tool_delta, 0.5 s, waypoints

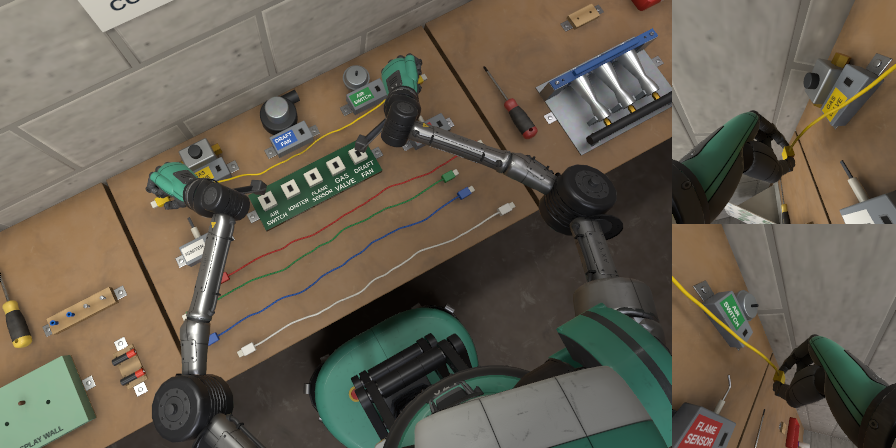R 164 966 516, 57 73 37, -47 -8 88, 4, tips 15 33 124, 16 60 125, 6 44 65, -10 41 58, -21 40 53. L -341 967 261, -60 76 -26, 47 7 -88, 5, tips 15 -33 124, 16 -62 125, 7 -44 64, -10 -41 57, -21 -41 52. Base. Camera 1070, 0 98 21, 100 0 0

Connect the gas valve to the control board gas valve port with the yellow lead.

R511485427489539507496t501515495i502486495m500501497r499501499l500501498 L491486449512538493495t501494499i501506498m500499499r499499500l500499500 B500500500
